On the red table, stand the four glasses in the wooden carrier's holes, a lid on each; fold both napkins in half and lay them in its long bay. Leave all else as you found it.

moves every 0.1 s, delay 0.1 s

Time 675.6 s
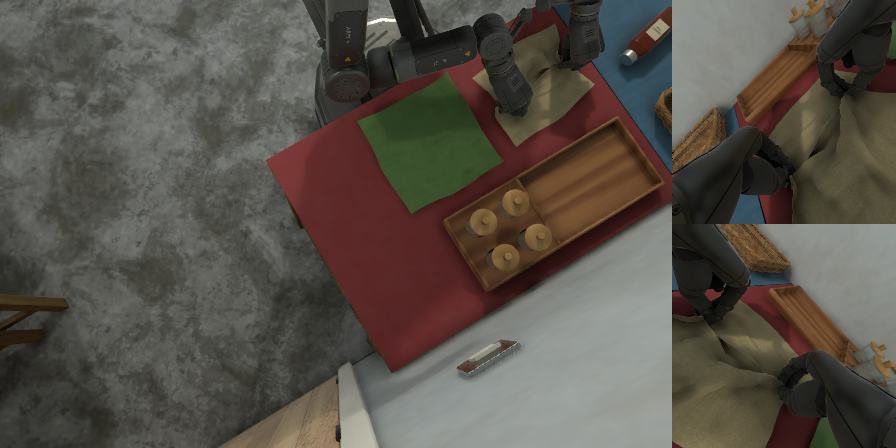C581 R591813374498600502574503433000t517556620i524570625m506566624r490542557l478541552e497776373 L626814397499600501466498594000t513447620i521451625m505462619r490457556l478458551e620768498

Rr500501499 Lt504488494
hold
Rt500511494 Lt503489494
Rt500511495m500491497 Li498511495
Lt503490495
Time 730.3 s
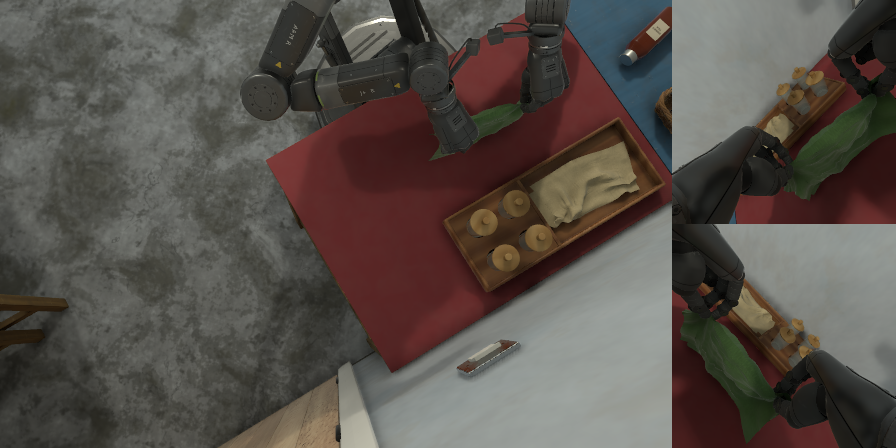C581 R559781340499600501568502427000t515538624i524548625m506549624r490543556l478542551e472760354 L598781363500600501467499594000t519451622i523439624m505461621r490457556l478458551e621766451

R553493503 L553494505
R552494503499499499500 L552494505499500500500
R553494504 L552494505
R551494504 L550494505
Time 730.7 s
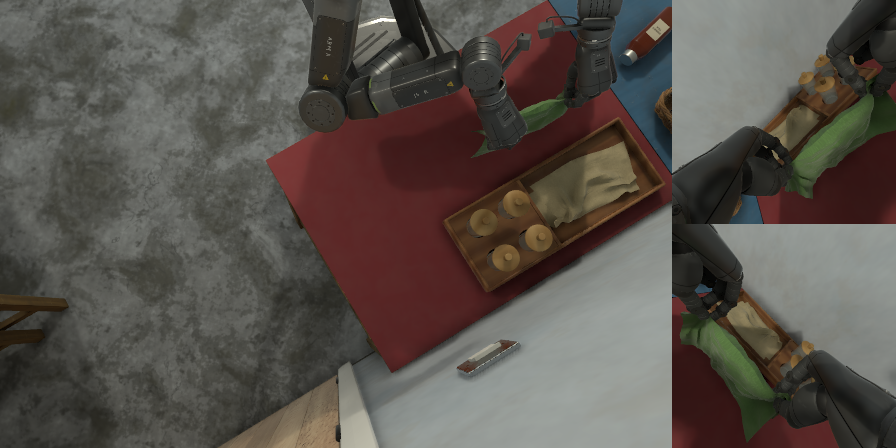C581 R582779342499600501569501427000t515538624i524548625m506549624r490543556l478542551e497765353 L620779365499600500467500594000t519451622i523439624m505461621r490457556l478458551e631762458

R545494503 L545494504
R537494503 L537495504
R521496502 L521497503
R507498501
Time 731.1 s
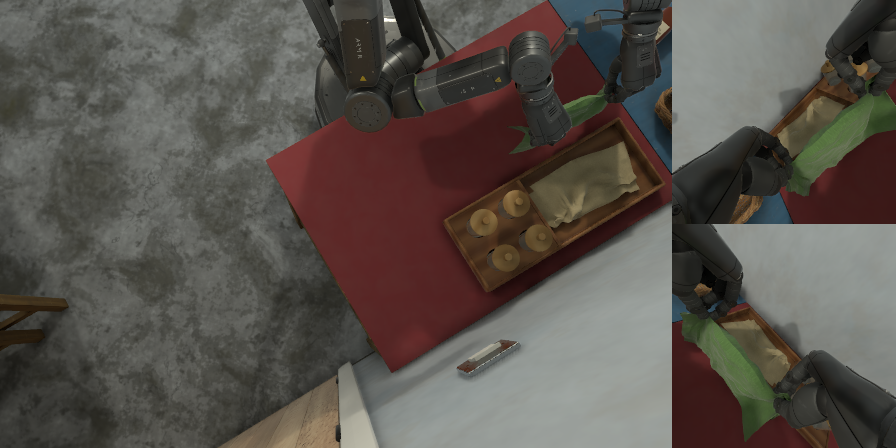C581 R600777343499600501569501428000t515538624i524548625m506549624r490543556l478542551e513764354 L638777367499600500467499594000t519451622i523439624m505461620r490457556l478458551e637758462

hold
hold
hold
hold
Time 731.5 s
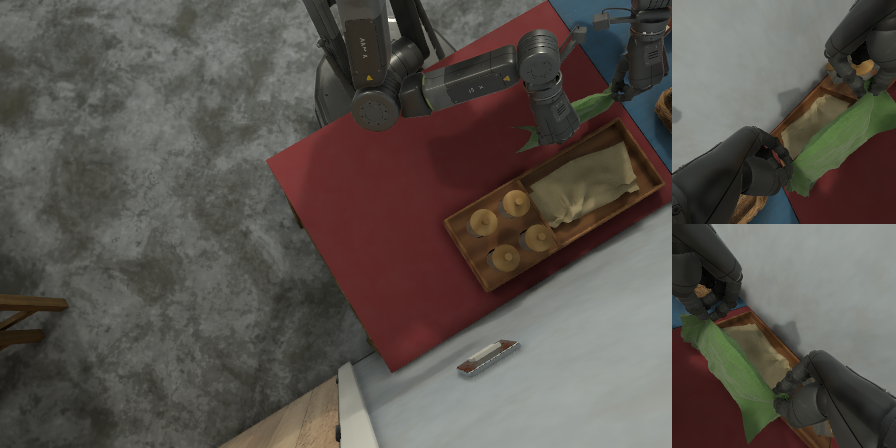C581 R600777343500600500569500428000t515538624i524548625m506549624r490543556l478542551e513764354 L638777367500600500467500594000t519451622i523439624m505461620r490457556l478458551e637758462

R498499501 L499498500
R497499501 L498498501
hold
hold
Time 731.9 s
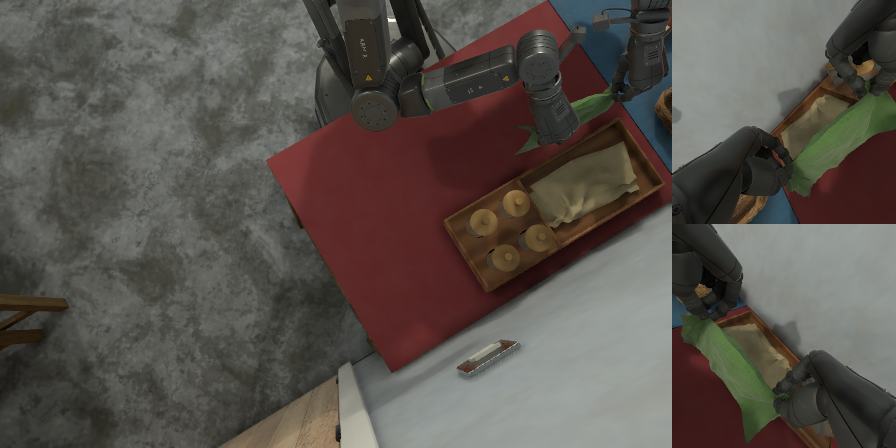C581 R600777343500600500569500427000t515538624i524548625m506549624r490543556l478542551e513764354 L638777367499600500467500594000t519451622i523439624m505461620r490457556l478458551e637758462

hold
hold
hold
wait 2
R506503488499500499500 L505503490499500499500
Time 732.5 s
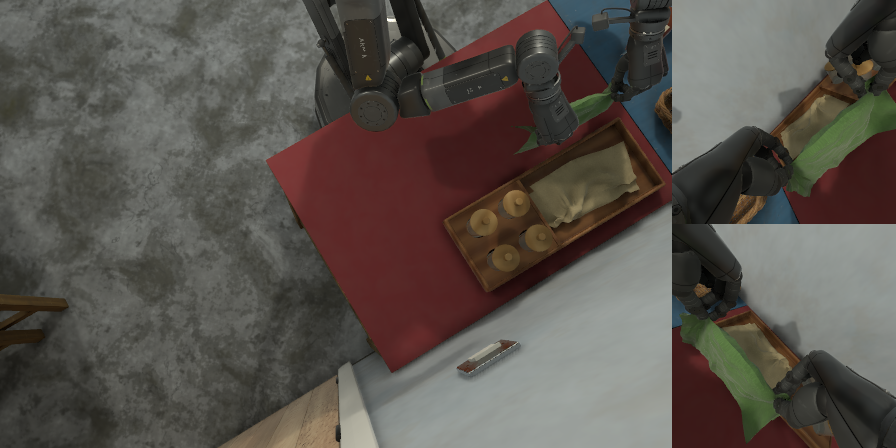C581 R600777343500600501569500427000t515538624i524548625m506549624r490543556l478542551e513764354 L638777367499600500467500594000t519451622i523439624m505461620r490457556l478458551e637758462

R513508476 L511508479498500499500
R517511468498500499500 L514511472498500499500
R518513467498500498500 L516512470498500499500
R517515468498500498500 L516514471497500499500
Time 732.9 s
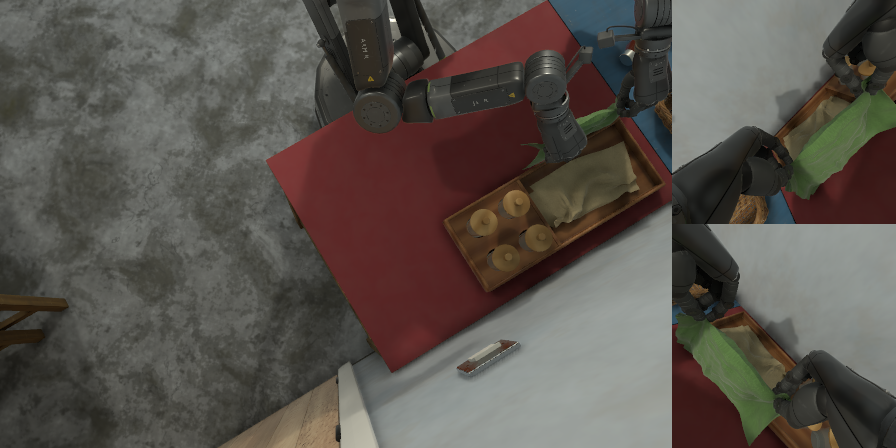C581 R607782331501600498569498427000t515538624i524548625m506549624r490543556l478542551e515762352 L644781356501600498467502594000t519451622i523439624m505461620r490457556l478458551e636757455

R515517471498500498500e505495495 L515517473497500499500
R513519476498500498500e504496496 L514520475497500499500
R512521479498500498500 L513522476497500499500
R511523481498500498500 L513522477
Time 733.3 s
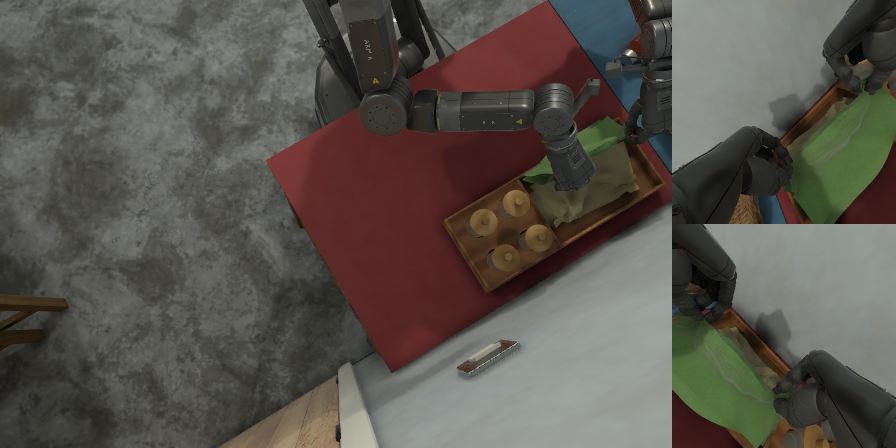C581 R613790320503600496569495428000t515538624i524548625m506549624r490543556l478542551e518760350 L650790345501600495467506594000t519451622i523439624m505461620r490457556l478458551e634756447

R511523481498500498500 L513522478498499499500
R511523481498500498500 L513523478497499499500
R511522481498500498500 L512522478497500498500
R510522483498500498500 L512521480
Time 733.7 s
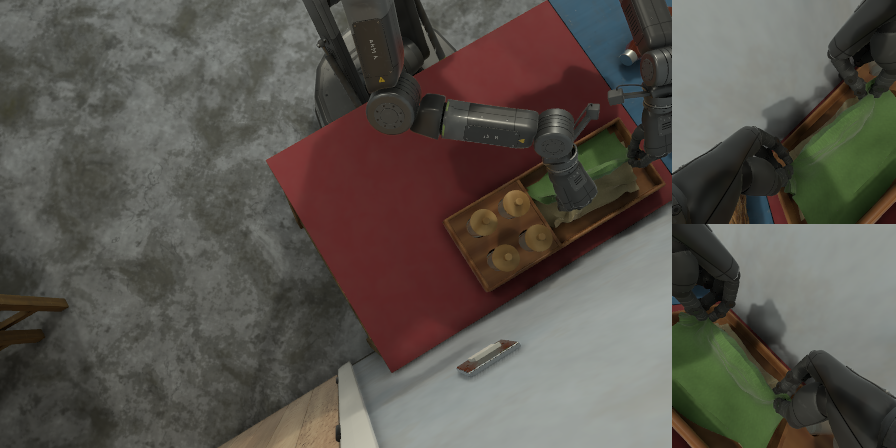C581 R618800312506600494569492428000t515538624i524548625m506549624r490543556l478542551e522760351 L656800335502600492467508594000t519451622i523439624m505461620r490457556l478458551e630754438

R509520485 L511520482498500499500
R506517489 L507518487
R504513493 L504514492
R501507497 L502506497
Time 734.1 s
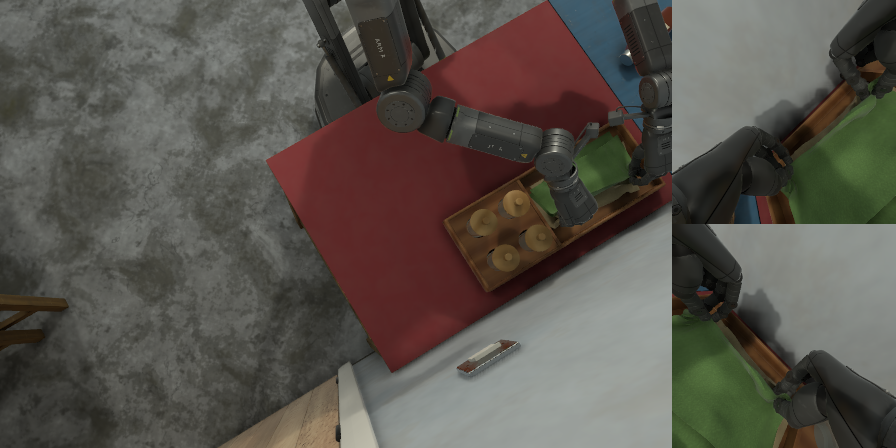C581 R622808306507600493569491428000t515538624i524548625m506549624r490543556l478542551e526759352 L660808329503600491467510594000t519451622i523439624m505461620r490457556l478458551e627750430

R500501500
hold
hold
hold
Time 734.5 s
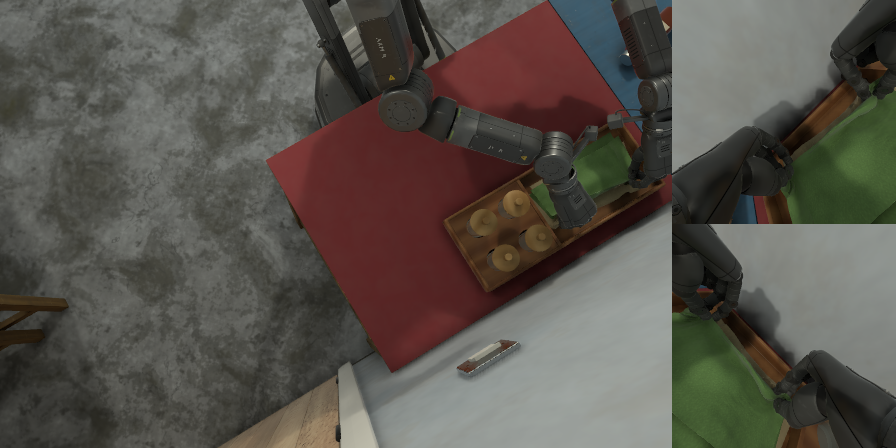C581 R622809306507600493569490428000t515538624i524548625m506549624r490543556l478542551e526759352 L660809329503599490467510594000t519451622i523439624m505461620r490457556l478458551e627750429

hold
R500499500t502514495i497493497m499496497r500500501 L500499500t498494497i499504499m500497501l500500501
Rt501504498i499503500m500505500r500499502l501499503 Lt497505500i499500500m501487504r500502503l501501503
R501498499t501493500i501514501m500515501r500499505l501498507 L500498499t496518502i500496501m501478505r500503507l501502507
R502498497t501489500i501518501m500517501r500498505l500498505 L500498499t497522503i501494501m501476504r500502509l500501505
R502498496t500489501i500516500m500513501 L501497498l500501502
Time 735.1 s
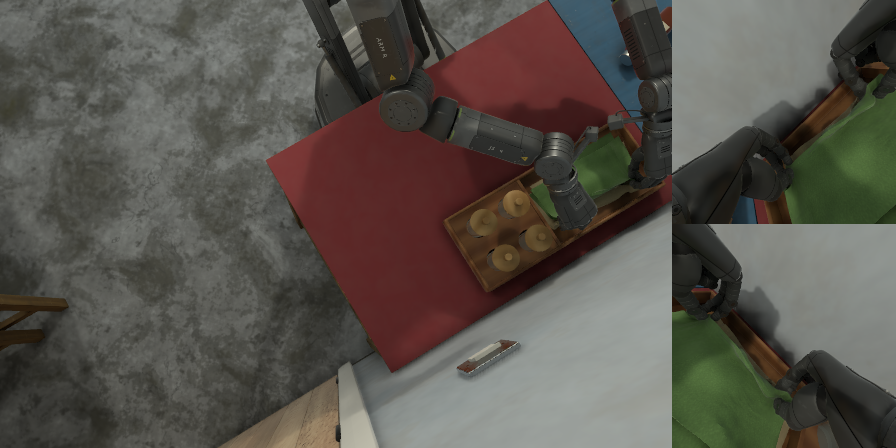C581 R622809305507600493569490428013t515532623i524559626m506562625r490542561l479540557e527758352 L661809328503599490467510594013t516466624i523435625m506441625r490460563l479460557e627749428

R502497497i500509499r500500502l500500502 L501496498m500492500r500500502l500500502
R502495497r500500502 L501494498m500497500r500500501
R502494496r500500502 L501493498l500500502
R502493495r500500502l501500501 L501491498
